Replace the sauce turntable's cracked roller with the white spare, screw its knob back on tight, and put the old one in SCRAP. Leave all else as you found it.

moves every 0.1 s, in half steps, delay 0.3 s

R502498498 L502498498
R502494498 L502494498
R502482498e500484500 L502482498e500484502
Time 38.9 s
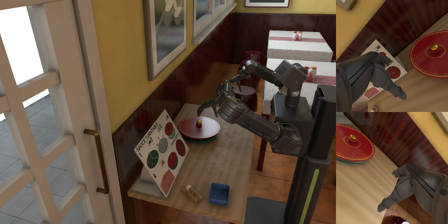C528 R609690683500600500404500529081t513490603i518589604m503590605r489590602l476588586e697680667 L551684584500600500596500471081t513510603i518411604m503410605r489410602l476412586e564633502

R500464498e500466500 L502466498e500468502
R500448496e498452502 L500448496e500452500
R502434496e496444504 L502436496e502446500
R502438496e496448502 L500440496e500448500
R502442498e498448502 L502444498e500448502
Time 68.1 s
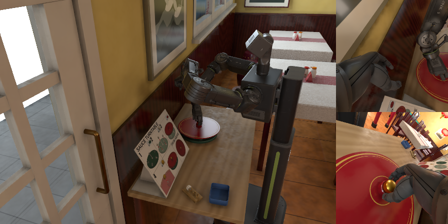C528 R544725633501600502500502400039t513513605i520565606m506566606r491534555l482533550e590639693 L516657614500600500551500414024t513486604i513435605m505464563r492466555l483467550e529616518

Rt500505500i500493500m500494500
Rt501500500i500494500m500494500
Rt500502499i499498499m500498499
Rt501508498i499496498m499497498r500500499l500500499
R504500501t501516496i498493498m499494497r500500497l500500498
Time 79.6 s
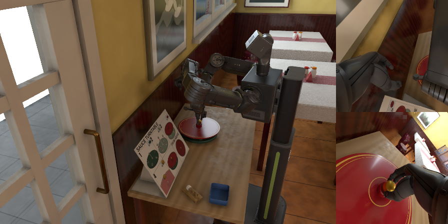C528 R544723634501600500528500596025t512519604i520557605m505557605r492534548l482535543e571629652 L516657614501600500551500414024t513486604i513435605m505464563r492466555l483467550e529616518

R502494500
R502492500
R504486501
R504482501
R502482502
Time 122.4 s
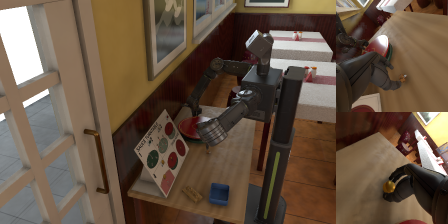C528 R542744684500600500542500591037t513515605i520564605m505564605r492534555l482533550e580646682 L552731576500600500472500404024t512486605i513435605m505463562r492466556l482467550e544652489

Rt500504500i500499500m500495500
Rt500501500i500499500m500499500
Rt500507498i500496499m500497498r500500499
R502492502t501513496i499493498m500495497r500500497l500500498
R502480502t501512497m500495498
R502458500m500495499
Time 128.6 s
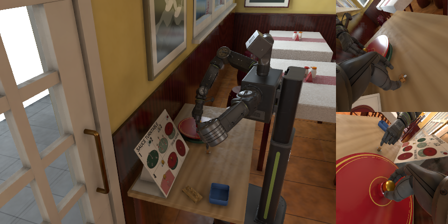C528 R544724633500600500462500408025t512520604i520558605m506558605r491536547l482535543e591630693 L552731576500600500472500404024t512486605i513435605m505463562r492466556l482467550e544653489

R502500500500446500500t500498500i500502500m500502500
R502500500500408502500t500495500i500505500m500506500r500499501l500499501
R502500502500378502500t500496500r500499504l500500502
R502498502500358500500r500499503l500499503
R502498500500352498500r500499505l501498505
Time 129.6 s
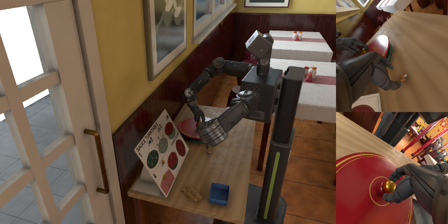C528 R544724633499600500575500434039t512513604i520565605m506565605r491534553l482533548e582647684 L552731576500600500472500404024t512486605i513435605m505463562r492466556l482467550e544653489

R501494506504348501500
R501496506504348501500e493468434
R501498506504348501500e500484478
R501500504502348500500e504490507
R500498500500352502500l500500501e508490531
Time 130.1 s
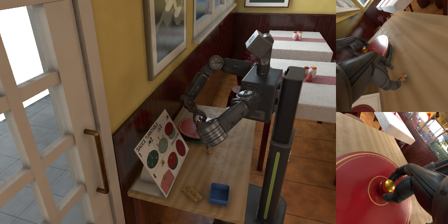C528 R544724633500600499592501539039t512513604i520565605m506565605r491534555l482533549e570632653 L552731576500600500472500404024t512486605i513435605m505463562r492466556l482467550e544652489

R502498498500372502500e507498535
R501498496500400502500t501503500i500497500m500497500e508502539
R502498498500436502500t501505500i500495500m500495500
R502498500500470502500m500495500
R502500500500510502500t500504500i500495500m500495500e499500494
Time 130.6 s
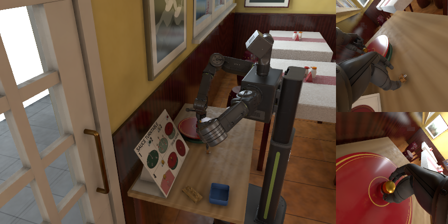C528 R544724634501600500513500599039t512513604i520565605m506565605r491534556l482533550e571629654 L552731576500600500472500404024t512486605i513435605m505463562r492466556l482467550e544653489

R502500500500548502500t500504500i500495500m500495500e496500478
R502500502500590500500t500499500i500495500m500495500e492500461
R502498502500622500500t500502500i500499500m500499500e491502455
R502498500500642500500t501509498i499498499m499496498r500500499l501500499e492506461
R502498498500650500500t502517496i499496498m499495497r500500497l501500498e493514477
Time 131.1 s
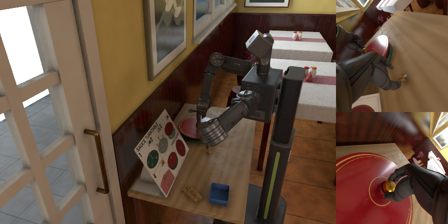C528 R544724633500600500509500600028t512518605i520558605m506559606r491534556l482533550e571629656 L552731576500600500472500404024t512486605i513435605m505463562r492466556l482467550e544653489

R502498498498652502500t503518495i499493498m500494497e496516503
R500498500498652502500t503517496i499492498m500493498l501500498e503526544
R502496500498650500500i499491498m500492498r500500498l500500498e513546595
R502498502498650498500r500500498e530558633
R503498504498652498500t502515496r500500498l500500498e545552642
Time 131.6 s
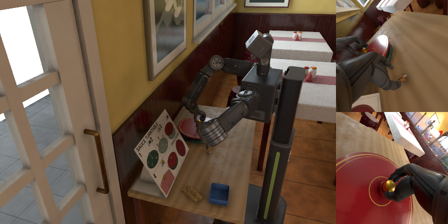C528 R544724633499600500591500542025t512520604i520558605m505558605r492534553l482533548e570631650 L552731576500600500472500404024t512486605i513435605m505463562r492466556l482467550e544653489

R503498504500652500500t502514497i499492498m500493498r500500498e561546643
R502498502500652500500t503515496i499491498m500492497r500500498l500501498e580552645
R503498504498652500500r500500498
R503498504496652501500t503516496r500501498l500501498
R503496504496648503500
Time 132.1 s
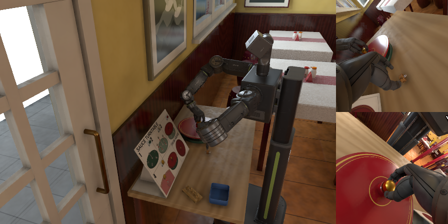C528 R544724633500600501577501437025t512520604i520558605m506557605r492533550l482533546e576640674 L552731576500600500472500404024t512486605i513435605m505463562r492466556l482467550e544653489

R504496501496628503500
R504496501496600503500t502512497i499493498m499494498
R504496501498564500500t501504499i499498499m500498499
R504496501498534500500t500499500i500501500m500501500
Rt500499500i500501500m500501500
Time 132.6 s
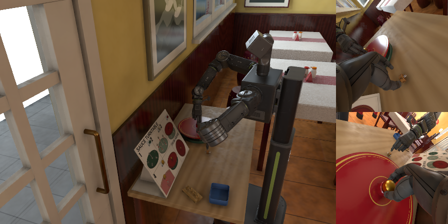C528 R544724633500600501483501401025t512520604i521557605m506557605r492534548l482534544e590638694 L552731576500600500472500404024t512486605i513435605m505463562r492466556l482467550e544653489

Rt500498500i500502500m500502500
Rt500498500i500502500m500502500
Rt501495500i500505500m500506500r500500501l500500501
Rt501496500i500505500m500505500r500498502l501498502
Rr500499505l500499504
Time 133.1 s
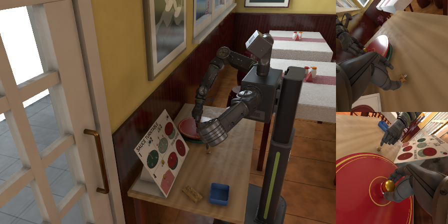C528 R544724633500600500463500407030t512517604i521560605m506560605r492534548l482534544e591631693 L552731576500600500472500404024t512486605i513435605m505463562r492466556l482467550e544653489

R502500500500490500500
R502500500500468500500l500500502
R502502500502436500500i499500500r500500502l500500501
R502502502502400502500l500500501
R502500502500372500500l500500501
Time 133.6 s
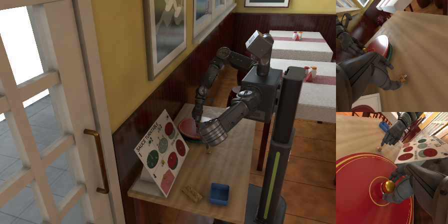C528 R544724633500600500466500406039t512513604i521565605m506565605r492533553l482533547e592631693 L552731576500600500472500404024t512486605i513435605m505463562r492466556l482467550e544653489

R502498502498356500500r500501501l500500501
R502498500498350498500r500501501l501500502
R502498498500348498500e429524400
R503498495500348500500e421466367
R503498495502348500500e423416330
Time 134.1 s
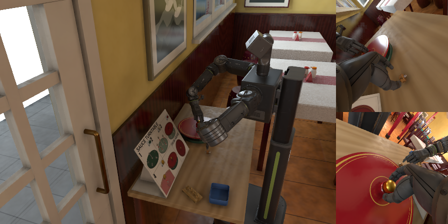C528 R544724634499600500545501411039t512513604i520565605m506565605r492533555l482533549e587644690 L552731576500600500472500404024t512486605i513435605m505463562r492466556l482467550e544653489

R502496500502348502500e439400318
R501496504504348501500e465422344
R502496508504350499500
R502496508504348499500e495472446
R501498506502348500500e501482485
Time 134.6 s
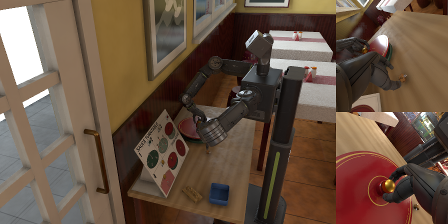C528 R544724632499600499600501502039t512513604i520565605m506565605r492534555l482533550e572637663 L552731576500600500472500404024t512486605i513435605m505463562r492466556l482467550e544653489

R500498502502348502500e505488517
R500498500500356502500e507496535
R502498498500380502500e508500541
R502498498500410502500t500504500i500496500m500495500e507504537
R502498498500446502500t500505500
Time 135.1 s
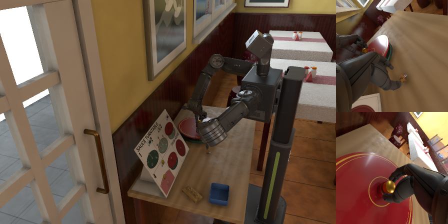C528 R544724634501600500543500590039t512513604i520565605m506565605r492534555l482533550e570630651 L552731576500600500472500404024t512486605i513435605m505463562r492466556l482467550e544653489

R502498500500482502500i500495500m500495500
R502500500500522502500t500504500i500496500m500495500e498498488
R502500502500560502500t500504500i500496500m500495500e495498473
R502500502500600500500i500496500m500499500e491500457
R502498500500630500500t501501500i500499500m499498499e491504455
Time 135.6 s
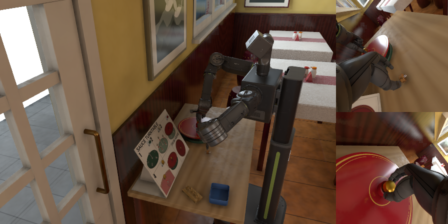C528 R544724633500600500497500600029t513518604i520560605m506560605r492534555l482533550e571630657 L552731576500600500472500404024t512486605i513435605m505463562r492466556l482467550e544653489

R502498500500646500500t502508498i500497499m499496498r500500499l500500499e493508465
R500498500498650502500t503514497i499495499m499493498r500500497l500500498e495512485
R500498500498652502500t504517495i499493498m500492497
R500498500498652500500t503516496m500493498l500500498e506532560
R502498500498652500500t503516496i499491498m500491497r500500498l501500498e517550607
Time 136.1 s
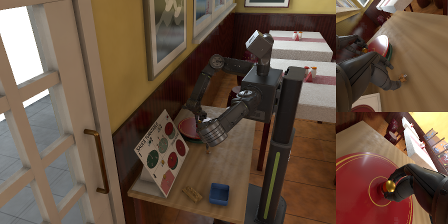C528 R544724633500600500569500573026t511519604i520558605m505558605r492534555l482533550e570630650 L552731576500600500472500404024t512486605i513435605m505463562r492466556l482467550e544653489

R502498502500652498500r500500498e534552632
R503498504500652498500r500500498l500500498e548548639
R503498504498652498500e568548646
R503498504498654500500m500492498r500500498l500500498e584550646
R503496504498654500500
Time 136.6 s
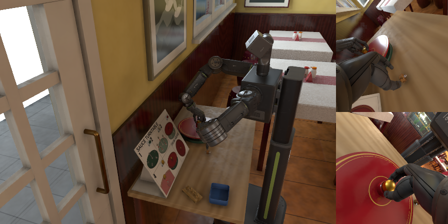C528 R544724633499600501595501470025t512520604i520558605m505557605r492534551l483533547e572637664 L552731576500600500472500404024t512486605i513435605m505463562r492466556l482467550e544653489

R503496504498654502500
R502496502498644502500r500501498l500501498
R504496501496620503500
R504496501496590501500t502510498i499495499m500495498r500500499l500500499
R504496501496554501500t500502500i500499500m500499500r500499501l500499501
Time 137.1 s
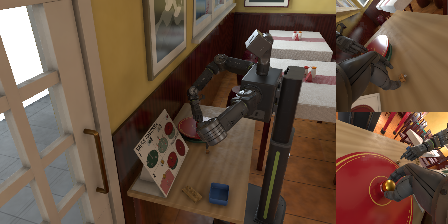C528 R544724633500600502515502401025t511520604i520558605m505557605r492534549l482533545e587642691 L552731576500600500472500404024t512486605i513435605m505463562r492466556l482467550e544652489

R504498501498518500500t500499500i500501500m500501500l500500501
R504498499500478502500t500499500i500502500m500502500l500500501
R504500501500440502500t500499500i500502500m500502500
R504500501500400500500t500498500i500503500m500503500
R502500502500372500500t501495500i500505500m500506500r500500502l500500501
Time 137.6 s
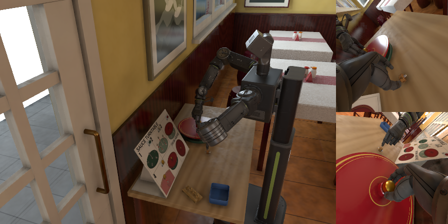C528 R544724633500600500466500406028t511518604i520559606m505558606r492533549l482534544e591632694 L552731576500600500472500404024t512486605i513435605m505463562r492466556l482467550e544652489

R502498500500356500500t501496500i500505500r500500503
R502498498500350498500r500499503l501499504
R502498498500348498500r499501504e427520398
R504498497500346498500e420462363
R504498497500346500500r500501503e424416332
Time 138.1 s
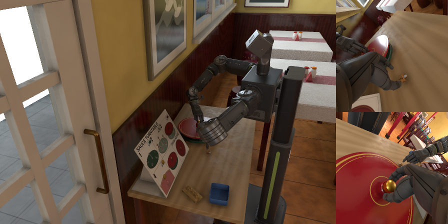C528 R544724634499600500545501410038t512514604i520564606m505565606r492533551l482534545e587645691 L552731576500600500472500404024t512486605i513435605m505463562r492466556l482467550e544652489

R500496500502348502500l500500501e439402318
R499496504504350501500r500500501l500500501e465424346
R501496506504350501500l500500501
R504496507504348499500l500500501e495472446
R503498505504346499500e502484487
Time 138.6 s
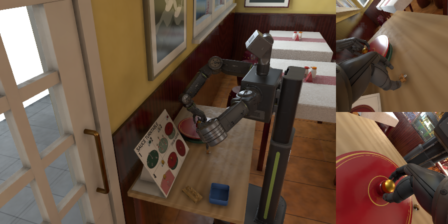C528 R544724632499600498600501502039t512513604i520565606m505565606r492534555l482533549e572637663 L552731576500600500472500404024t512486605i513435605m505463562r492466556l482467550e544652489

R501498504502346500500e503494516
R500498500500356502500e507496535
R500498498500380502500e508500541
R501498496500410502500t501505500i500495500m500495500e507502537
R502498498500446502500m500494500
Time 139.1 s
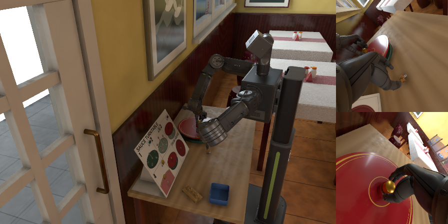C528 R544724634501600500543500590039t512513604i520565606m505565606r492534555l482533550e570630651 L552731576500600500472500404024t512486605i513435605m505463562r492466556l482467550e544653489

R502498500500472502500t500505500i500494500m500494500
Rt500504500i500494500m500494500
Rt500504500i500494500m500494500
R502500500t500499500i500494500m500499499
Rt500505499i500497499m500496498
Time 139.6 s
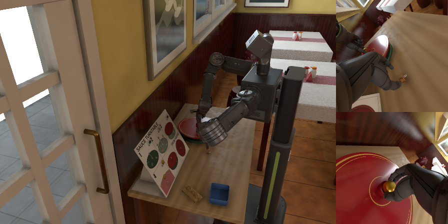C528 R544724633500600500492500600029t513518605i520560606m505560606r492534555l482533550e571630658 L552731576500600500472500404024t512486605i513435605m505463562r492466556l482467550e544652489

Rt501512497i499495498m500494497r500500498l500500498
R504500499498502500500t501518495i499493497m500491497l501500498
R504500499498520500500i499492498r500500497e499502494
R504498499500546500500t501516496i499491498m499490497l501501498e496500480
R502498500500584500500r500500498e493500463
R502498500500616500500r500500498l500500498e491502455
R504498499500638500500r500500498l500500498e491504457
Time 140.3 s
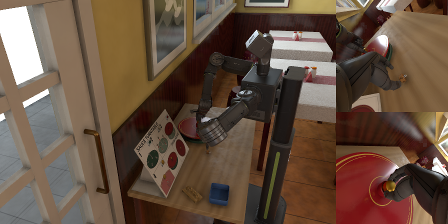C528 R544724633500600500494500600025t513520604i521557605m506558605r492534553l483533548e571630658 L552731576500600500472500404024t512486605i513435605m505463562r492466556l482467550e544653489

R502498500500648500500e493512473
R502498498498650500500r500500498l500500498e496518499
R502498498498650500500
R502498498498650500500e511542584
R502500500500650500500t502516496r500501498l500501499e525560626
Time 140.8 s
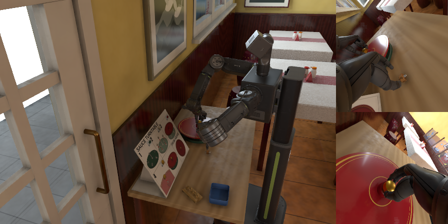C528 R544724633500600500569500572024t512520604i521556605m505557605r492534550l482533545e570630650 L552731576500600500472500404024t512486605i513435605m505463562r492466556l482467550e544653489

R502500502498652500500e541556643
R502500502498652500500e557550644
R502498502498652500500e576550644
R502498502498652500500
R502498502498652500500
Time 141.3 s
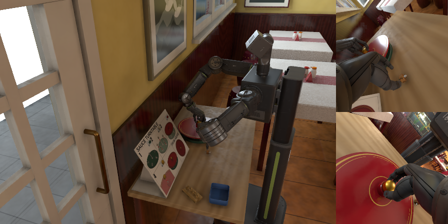C528 R544724633499600501591501459024t513520604i521557606m505557605r492535548l482534543e575640673 L552731576500600500472500404024t512486605i513435605m505463562r492466556l482467550e544653489

R502498500498650500500
R502498500496630501500
R502498500496606503500t501514497i498492498m501493498r500501500l500501500
R504498501498570502500t500506499i499497499m500497499
Rt500500499i500501500m500501500r500499500l500499500
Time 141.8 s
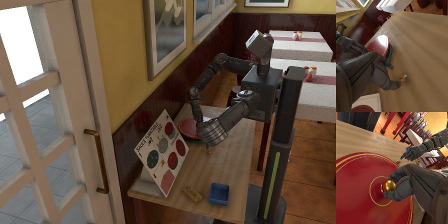C528 R544724633500600502514502401024t513520604i521557605m504557605r492535548l482534543e588640692 L552731576500600500472500404024t512486605i513435605m505463562r492466556l482467550e544653489

R502498500500496500500t500499500i500502500r500499500l500499500
R502498500500460500500t501499500i500502500m500502500
R502498502500418500500t501498500i500503500m500502500
R504500501500384500500t500497500i500505500m500505500
R502500502500360500500t500494500i500507500m500506500r500500502l501499502
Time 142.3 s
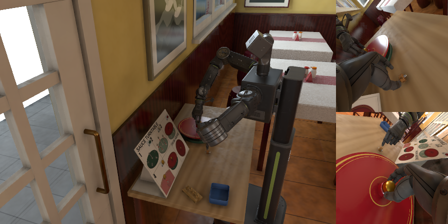C528 R544724633500600500466500406028t512518604i521558605m505558606r492534548l482534543e591631693 L552731576500600500472500404024t512486605i513435605m505463562r492466556l482467550e544653489

R502498500498350498500t500497500i499505500r500501504l501499504
R502498500500348498500t500499500r500500504
R504498497500348498500e426500386
R504498497500348500500r500500502l500500501e424444352
R502496498502348500500l500500501e432410324
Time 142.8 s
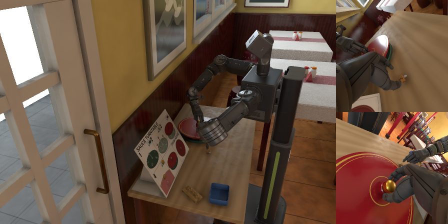C528 R544724633499600500545501411039t513513604i521565605m505564606r492534550l482533545e585645688 L552731576500600500472500404024t512486605i513435605m505463562r492466556l482467550e544653489

R500496500502348502500r500500502l500500501e452414330
R501494504504348499500l500500501
R503496505504346499500r500500502l500500501e491464422
R503498505504346499500l500500502e499478465
R503498504502346500500r500500501e502488500
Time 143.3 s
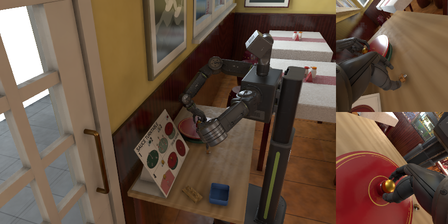C528 R544724633499600499599501512039t513513604i520565605m505565606r492534554l482533548e570633654 L552731576500600500472500404024t512486605i513435605m505463562r492466556l482467550e544653489

R502498502502348500500e505494525
R500498498500368502500e507496537
R501498496500394502500t500502500i500498500m501498500e508502539
R502498498500428502500t500505500i500495500m501494500
Ri500495500
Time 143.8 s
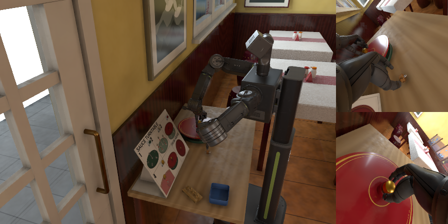C528 R544724634501600500543500590039t513513604i520565605m505565606r492534555l482533550e570630652 L552731576500600500472500404024t512486605i513435605m505463562r492466556l482467550e544653489

R502498500500502502500t500505500i500495500m500494500
R502500500500540500500t500504500i500494500m500494500e496500482
R502500500500582500500t500504500m500496499e493500463
R502500500500616500500t500501500i500498500m500497499e491502455
R502498500500638500500t502508498i499497499m499496498r500500499l500500499e492506459
